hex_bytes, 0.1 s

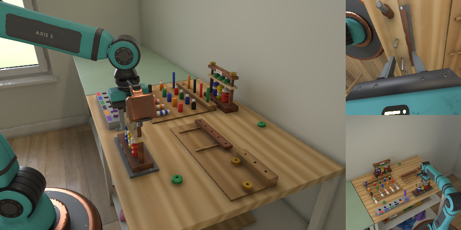R -133 382 699, 0 100 0, 92 0 39, 44. Base. Camera 1258, -1 45 89, 100 1 0

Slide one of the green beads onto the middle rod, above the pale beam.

80080B7B3800800800999800800800
